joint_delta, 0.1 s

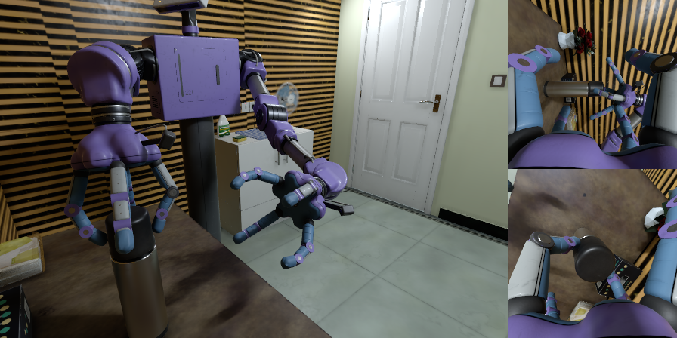R joints 41 20 86 74 -146 155, 700 -419 233, 25 -5 -97, -17 -98 1, 68, tips 0 -43 179, 145 0 159, 0 44 178, -145 0 159. L joints 52 -15 25 -113 73 -79, 782 -195 214, 26 -97 0, 68 18 71, 155, tips 0 88 179, 87 0 179, 0 -87 179, -87 0 179. Camera 1174 -469 485, -79 52 -33, 55 83 -2

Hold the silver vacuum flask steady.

R500500500500500500483t500529485i492500506m500460478r508500506 L499500501499500501499t500500500i500500500m500500500r500500500
